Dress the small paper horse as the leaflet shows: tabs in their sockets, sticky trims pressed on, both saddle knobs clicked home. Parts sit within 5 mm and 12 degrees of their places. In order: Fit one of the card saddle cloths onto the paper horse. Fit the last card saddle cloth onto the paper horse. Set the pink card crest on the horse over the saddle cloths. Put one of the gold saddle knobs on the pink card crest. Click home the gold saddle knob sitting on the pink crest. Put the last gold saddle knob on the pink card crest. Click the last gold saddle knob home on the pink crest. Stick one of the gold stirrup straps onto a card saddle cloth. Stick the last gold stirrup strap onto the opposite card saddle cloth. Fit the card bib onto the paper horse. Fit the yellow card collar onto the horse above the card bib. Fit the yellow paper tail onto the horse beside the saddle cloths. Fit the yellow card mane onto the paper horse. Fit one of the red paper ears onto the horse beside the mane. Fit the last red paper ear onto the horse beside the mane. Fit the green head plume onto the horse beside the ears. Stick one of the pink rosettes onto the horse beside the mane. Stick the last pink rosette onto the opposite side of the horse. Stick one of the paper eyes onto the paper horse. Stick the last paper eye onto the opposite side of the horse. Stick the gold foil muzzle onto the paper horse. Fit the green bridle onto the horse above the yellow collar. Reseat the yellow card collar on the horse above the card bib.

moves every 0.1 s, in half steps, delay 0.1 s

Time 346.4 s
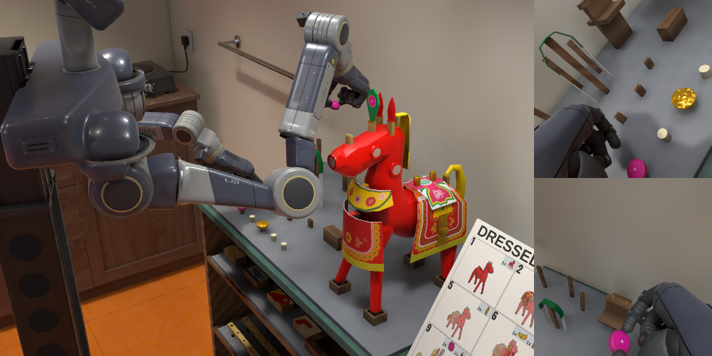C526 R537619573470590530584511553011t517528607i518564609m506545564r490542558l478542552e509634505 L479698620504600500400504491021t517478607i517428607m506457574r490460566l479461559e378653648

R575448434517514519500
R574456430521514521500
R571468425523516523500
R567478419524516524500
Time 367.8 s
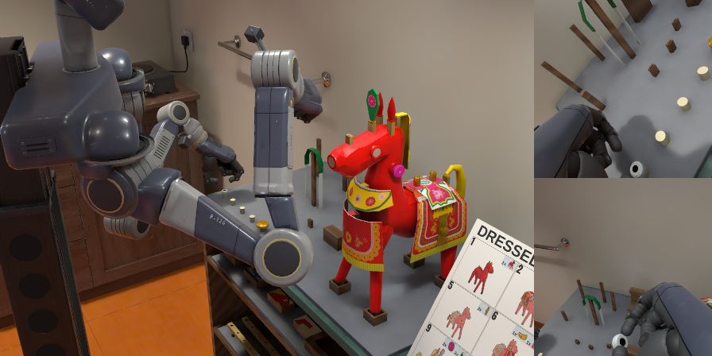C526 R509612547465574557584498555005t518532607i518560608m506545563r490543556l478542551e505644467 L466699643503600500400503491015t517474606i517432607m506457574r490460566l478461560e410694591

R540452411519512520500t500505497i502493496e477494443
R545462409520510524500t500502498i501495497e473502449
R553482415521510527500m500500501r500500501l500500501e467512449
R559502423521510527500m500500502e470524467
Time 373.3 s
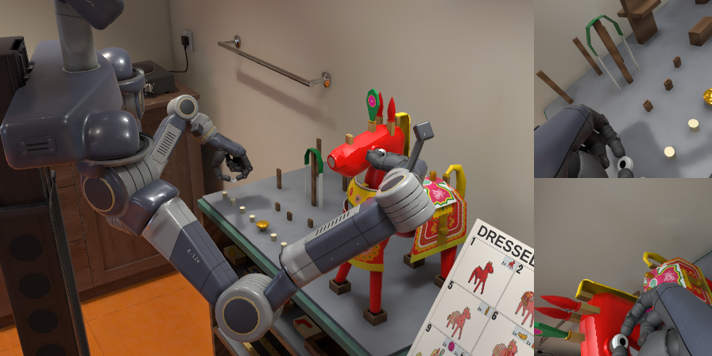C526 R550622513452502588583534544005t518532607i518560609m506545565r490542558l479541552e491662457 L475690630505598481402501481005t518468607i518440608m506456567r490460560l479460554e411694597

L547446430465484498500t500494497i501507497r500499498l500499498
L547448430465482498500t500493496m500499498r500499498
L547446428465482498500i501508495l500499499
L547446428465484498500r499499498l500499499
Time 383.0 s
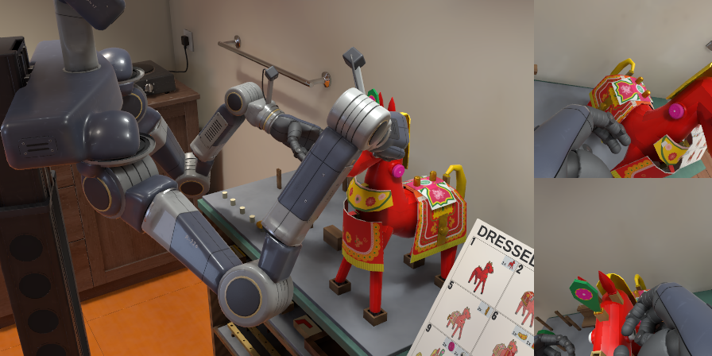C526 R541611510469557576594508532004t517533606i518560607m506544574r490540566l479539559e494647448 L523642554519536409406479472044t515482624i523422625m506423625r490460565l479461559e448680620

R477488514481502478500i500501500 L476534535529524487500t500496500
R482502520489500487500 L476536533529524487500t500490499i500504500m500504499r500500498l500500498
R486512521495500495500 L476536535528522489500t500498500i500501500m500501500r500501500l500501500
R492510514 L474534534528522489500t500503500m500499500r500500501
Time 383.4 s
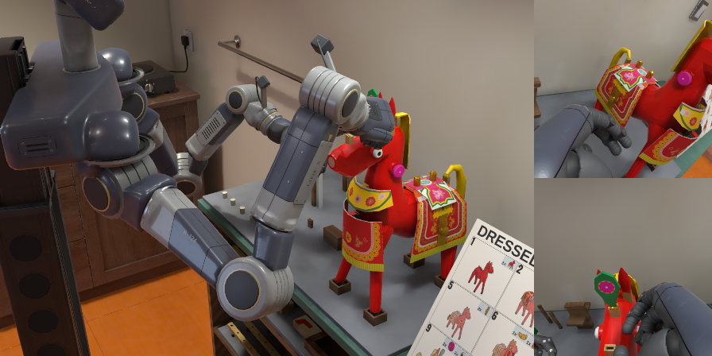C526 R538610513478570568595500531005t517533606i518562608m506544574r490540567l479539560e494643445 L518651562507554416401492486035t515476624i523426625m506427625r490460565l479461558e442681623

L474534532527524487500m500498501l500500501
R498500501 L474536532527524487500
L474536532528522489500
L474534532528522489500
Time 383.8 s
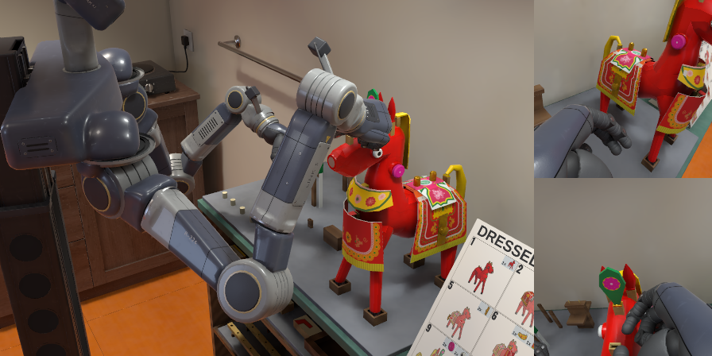C526 R537611514478570568595500531005t517533606i518562608m506544574r490540567l479539560e494644446 L512660570499569428400502503041t515481624i523426625m506425626r490460566l479461559e436683625

L474536532528524489500
L474536532529524487500
L472536532527524487500e474502509
L473536530526522489500
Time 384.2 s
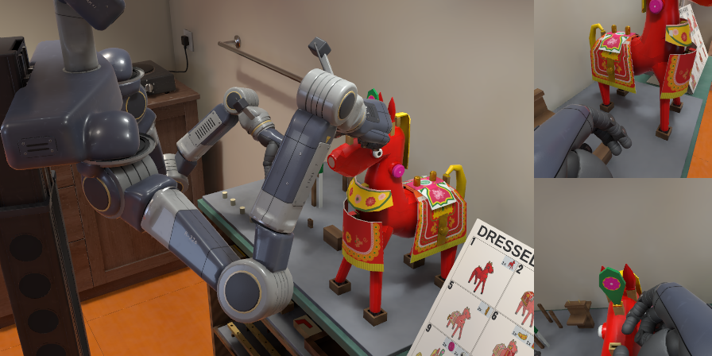C526 R537611514478570568595500531005t517533606i518562608m506544574r490540567l479539560e494644446 L507668577495583445403509522041t515481624i523425625m506425626r490460566l479461559e431683627

L472536532528522489500
L472536532529524487500
L472536532527524487500
L472536532528522489500
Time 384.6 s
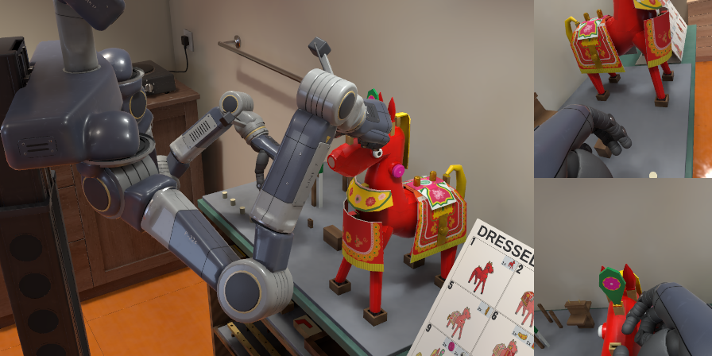C526 R537611514478570568595500531005t517533606i518562608m506544574r490540567l479539560e494644446 L501677585495593464409511541041t515481624i523425625m506425626r490460566l479461559e425684627

L472538532528522489500
L471538529526524489500
L471538529526522489500
L476538526526520491500
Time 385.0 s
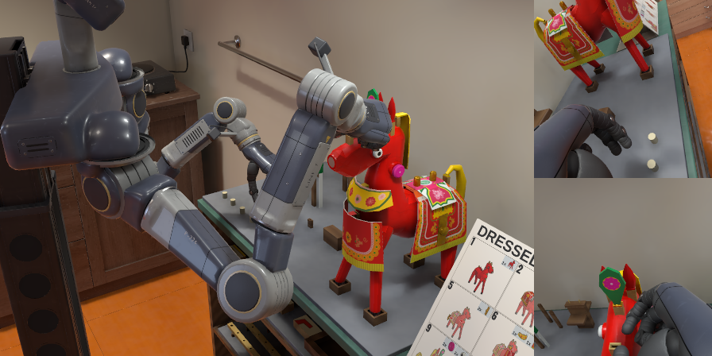C526 R537611514478570568595500531005t517533606i518562608m506544574r490540567l479539560e494644446 L495686592499599484419509558041t515481624i523425625m506425626r490460566l479461559e419687624

L479540521521516491500
L488538513512510495500
L495530505505506497500
L498518501e490502491
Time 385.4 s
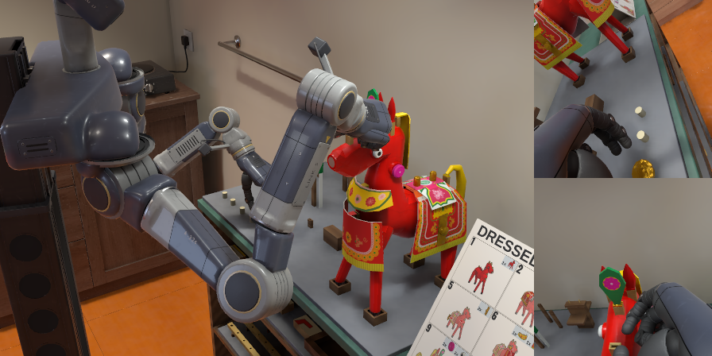C526 R537611514478570568595500531005t517533606i518562608m506544574r490540567l479539560e494644446 L492694597504600496426506567041t515481624i523425625m506425626r490460566l479461559e412690616

hold
hold
hold
hold
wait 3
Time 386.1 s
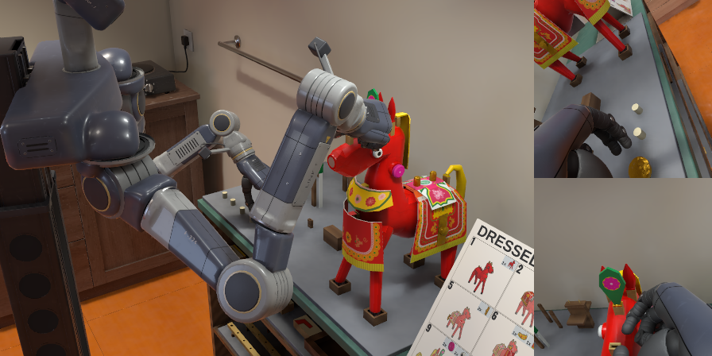C526 R537611514478570568595500531005t517533606i518562608m506544574r490540567l479539560e494644446 L492696597504600496426505567041t515481624i523425625m506425626r490460566l479461559e411690615

L498500499
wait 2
L498498499
L498504499
L501514498
L501522498500498500500
L500522500
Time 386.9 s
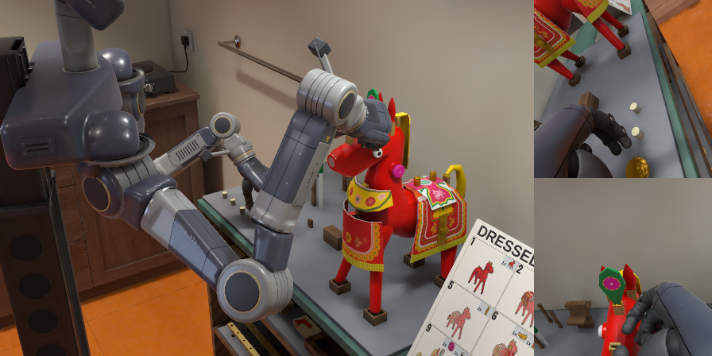C526 R537611514478570568595500531005t517533606i518562608m506544574r490540567l479539560e494644446 L493698596504600496426505567041t515481624i523425625m506425626r490460566l479461559e411691613

L500520500
L498518499
L498512501
hold
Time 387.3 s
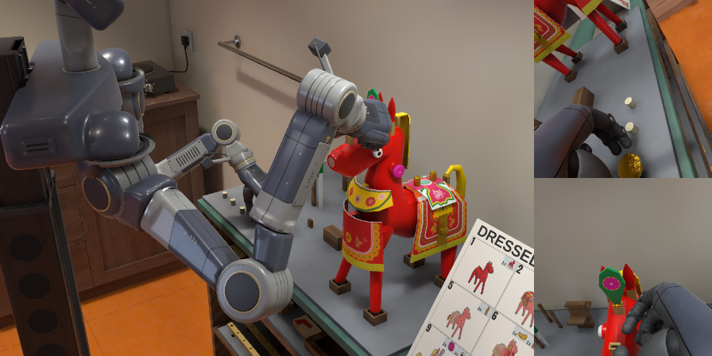C526 R537611514478570568595500531005t517533606i518562608m506544574r490540567l479539560e494644446 L493702596504600496425505566041t515481624i523425625m506425626r490460566l479461559e410692608

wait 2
Lt500495501i500505500m500506500
hold
Lt500495500i500505500m500506500
Lt500494500i500505500m500506500
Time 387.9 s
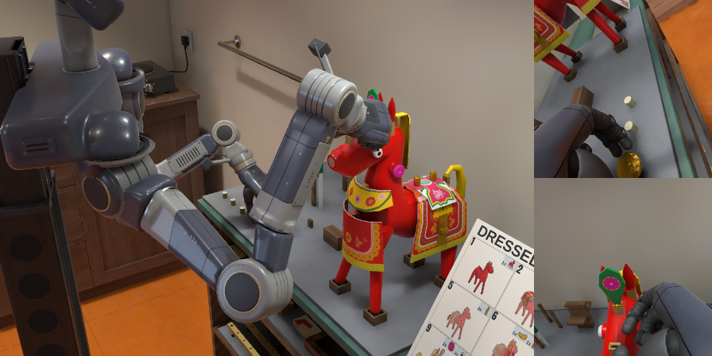C526 R537611514478570568595500531005t517533606i518562608m506544574r490540567l479539560e494644446 L493702596504600496425505566034t515478625i523429625m506429626r490460566l479461559e409692607

Lt500494500i500505500m500506500
Li500505500m500506500
Lt500497499i500502500m500503499
Lt501490497i500505498m500505497r500500497l500500498
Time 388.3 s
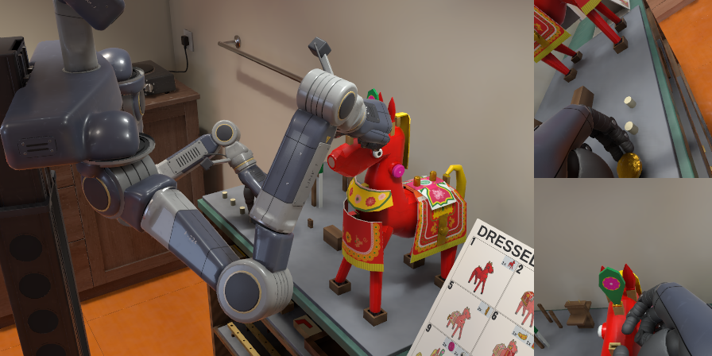C526 R537611514478570568595500531005t517533606i518562608m506544574r490540567l479539560e494644446 L493702596504600496425505566026t515475625i524433626m506434627r490460566l479461559e409692607

Lt501483495i499507498m500508496l501500497
Lt501483495i499508497r500500497
R497502503 L498490499t501482495i499509498m500509497r500500497l501499497
R495508509 L498476499r500500497
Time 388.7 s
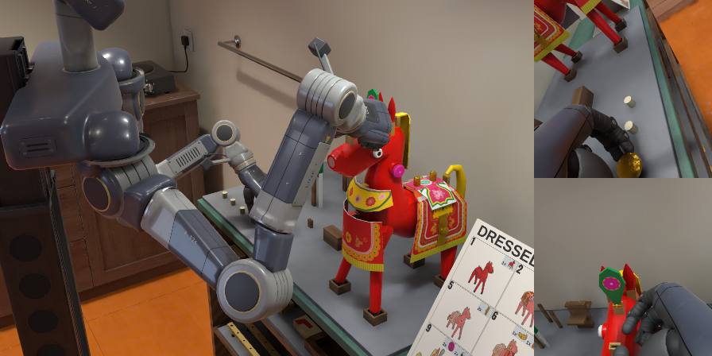C526 R537611514478570568595500531005t517533606i518562608m506544574r490540567l479539560e494644446 L493702596504600497425505566024t516473624i524434625m506434625r490460563l479461557e409692607

R492512512 L504462487504500495500r500500497l500500498
R492512514 L517452463506498487500r500500497l500500498
R492512514 L527444441508494479500
R494512513 L533442426512494474500r500499497l500499498
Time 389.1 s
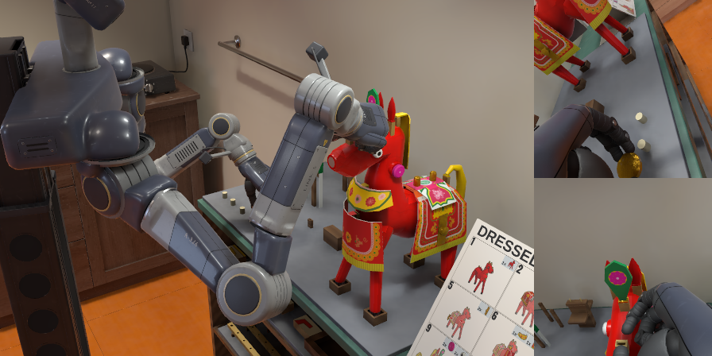C526 R536614517478570568595500531005t517533606i518562608m506544574r490540567l479539560e494647447 L496693591510599500425508566024t516473624i524434625m507434625r490460560l479460554e412691613

R495508509 L536442417513494470500
R496504505 L537442415514494466500
L535442414512492464500r499499499l500499499
L532442416510492463500
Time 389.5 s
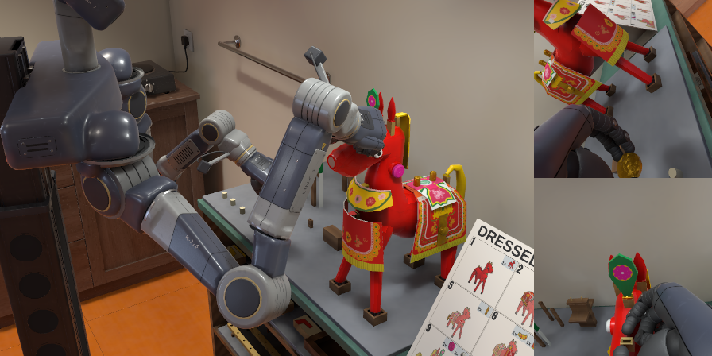C526 R536616518478570568595500531005t517533606i518562608m506544574r490540567l479539560e493648448 L505681573532594511425518563024t516473624i524434625m507434625r490459557l479459552e422689617

L528444416510494463500
L528448416511494462500r500499499
L525450418509494461500e579478479
L523450419508494463500
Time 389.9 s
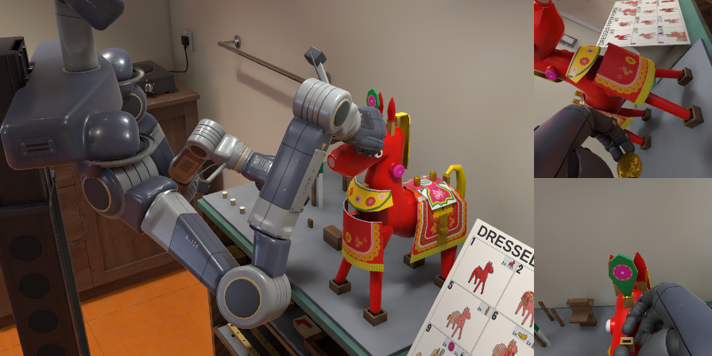C526 R536616518478570568595500531005t517533606i518562608m506544574r490540567l479539560e493648448 L513668555556581520429534561024t516473624i524434625m507434625r490458557l478458551e439686616

L520452423508494463500
L517454424509494461500
L513454425509492461500
L508454427508492463500
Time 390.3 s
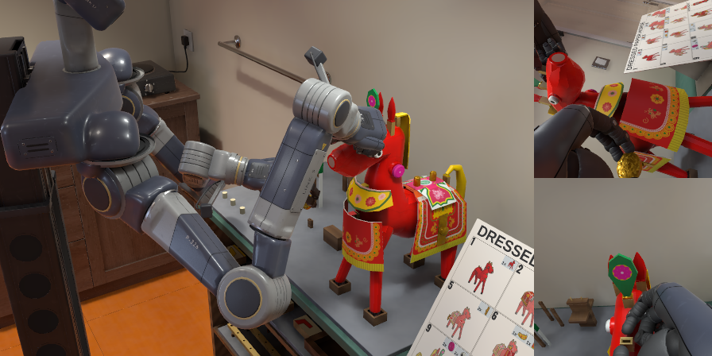C526 R536616518478570568595500531005t517533606i518562608m506544574r490540567l479539560e493648448 L518657538574561529437549561024t516473624i524434625m507434625r490458556l478458551e455680607

L505454431508492463500e551466446
L500454434508492463500
L493454438507492462500
L487452442507492462500
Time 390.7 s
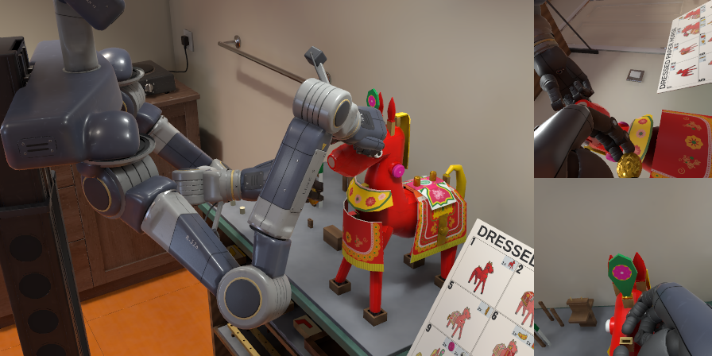C526 R536616518478570568595500531005t517533606i518562608m506544574r490540567l479539560e493648448 L519646523586536537448561560024t516473624i524434625m507434625r490458556l478458551e467673594

L486446446507492462500
L491442452505492462500t502482495i498509497r500499499l500500499
L501440461504492466500
L512442472504494470500
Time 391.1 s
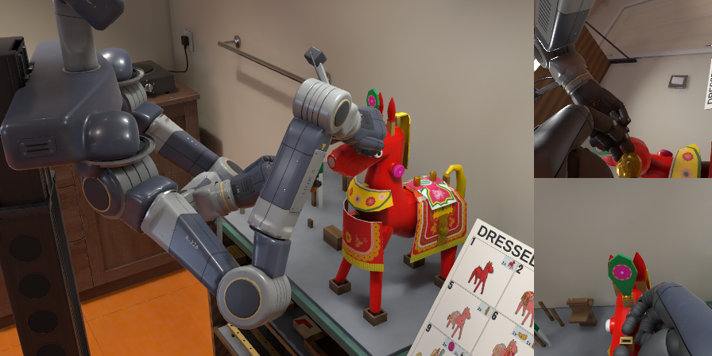C526 R536616518478570568595500531005t517533606i518562608m506544574r490540567l479539560e493648448 L518633511589509544463571560024t516473624i524434625m507434625r490457556l478458551e472666581

L521454485504496478500e522466488
L525472499501498488500
L521486506
L509496505501500498500
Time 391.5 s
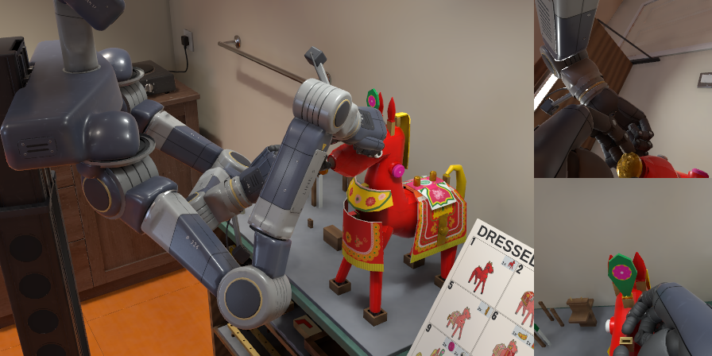C526 R536616518478570568595500531005t517533606i518562608m506544574r490540567l479539560e493648448 L522625508588497547471574560024t516473624i524434625m506435625r490457555l478458550e476660577

L499498502
hold
hold
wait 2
L496500505
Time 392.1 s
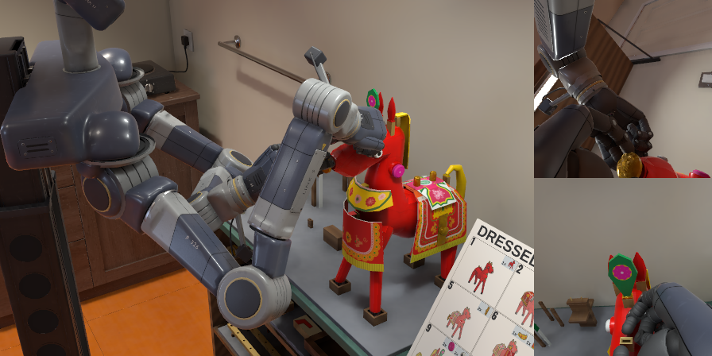C526 R536616518478570568595500531005t517533606i518562608m506544574r490540567l479539560e493648448 L524624509588496547472574560024t516473624i524434625m506435625r490457555l478458550e476659578

hold
hold
L498498501
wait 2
L499496502499500502500
L503496503497500503500
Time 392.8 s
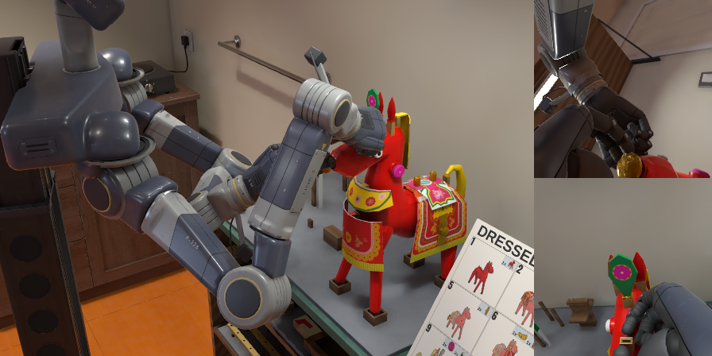C526 R536616518478570568595500531005t517533606i518562608m506544574r490540567l479539560e493648448 L524624509588496547471574560024t516473624i524434625m506435625r490457555l478458550e476660578

R496498501499500502500 L505496505
L506498508
R496498501 L505498505
R493498502 L503498505
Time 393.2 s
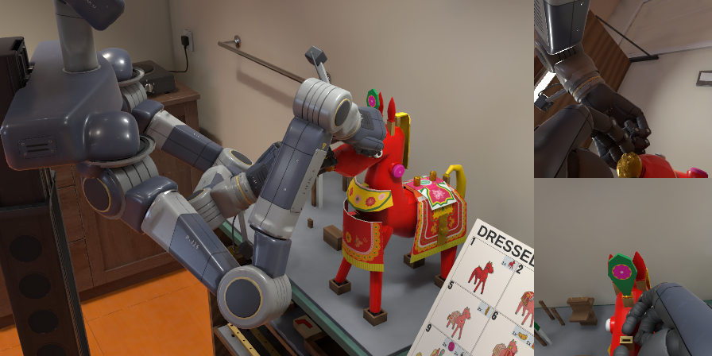C526 R536616518477569568595501531005t517533606i518562608m506544574r490540567l479539560e493648448 L525624510588498547470575559024t516473624i524434625m506435625r490457555l478458550e477659578

R492498500 L503498505
R492498500
R494498500 L503500505
R494498500 L505500505
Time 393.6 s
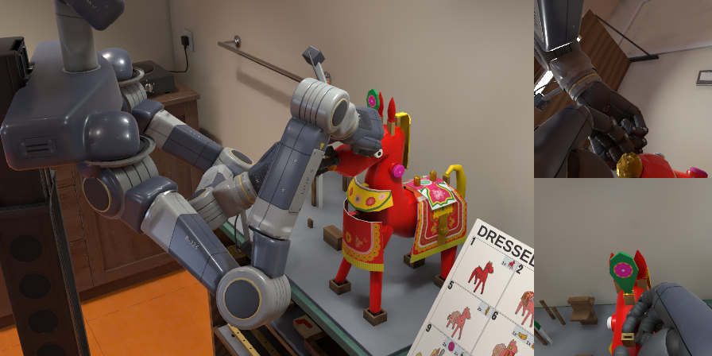C526 R535616518477569568595501531005t517533606i518562608m506544574r490540567l479539560e493648447 L526624510588498547471575559024t516473624i524434625m506435625r490457555l478458550e477659579

hold
L503500505500498500500
Ri500498500
Ri500497500
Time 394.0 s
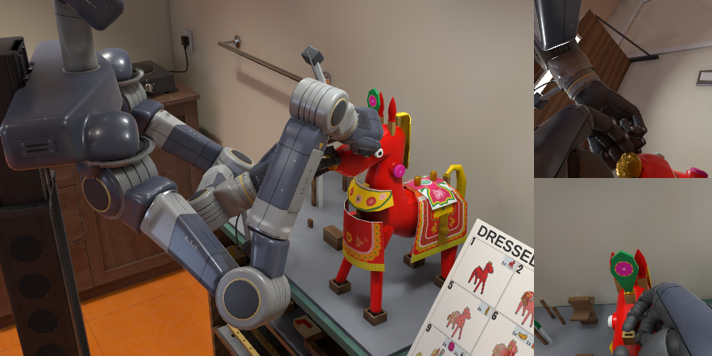C526 R534616518477569568595501531006t517533606i518563608m506544574r490540567l479539560e493648447 L526624510588497547471575560024t516473624i524434625m506435625r490457555l478458550e477659579

hold
hold
Ri500497499
hold
Ri500496498
hold
Ri501496498
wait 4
Ri500496499 L501500504t501485496i499507499m500507498
R499498504 L499500504t500494498i499503499m500503499
Lt500501500i500499500m500499500
